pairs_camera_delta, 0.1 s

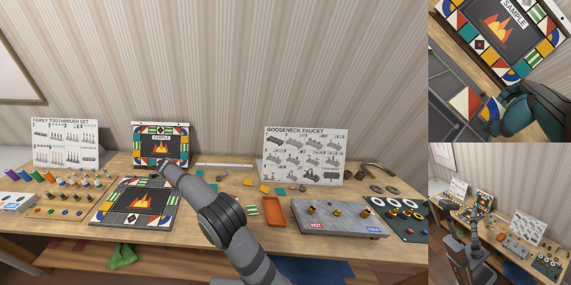R -188 192 739, -1 83 56, 7 -56 83, 39, tips 13 13 105, 17 65 105, 3 65 105. Base. Camera 615, 0 -83 -55

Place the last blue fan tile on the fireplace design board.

position x=+0 y=+9 z=+0 rotation rx=+0.5 ry=-0.2 rz=-0.5 grip=-14 thumb thumb_x=+1 thumb_y=+18 thumb_z=-3 index index_x=+0 index_y=-12 index_z=-2 middle middle_x=+0 middle_y=-7 middle_z=-2 | base forward=+0 left=+0 turn_left=+0.0
